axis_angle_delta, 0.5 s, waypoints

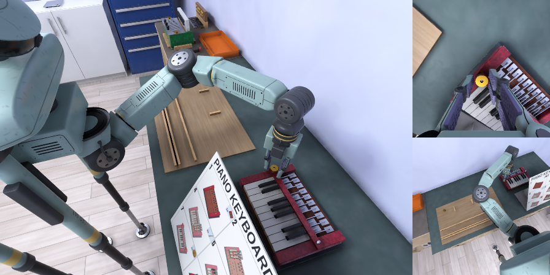R 729 -177 74, 0 0 -100, 67 -74 0, 31. Base. Camera 436 -501 641, 16 66 -73, 96 -28 -4

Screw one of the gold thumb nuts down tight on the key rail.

position: 0.0 0.0 0.1; rotation: 0.00 0.00 1.00 58.8
base: 0.0 0.0 0.0
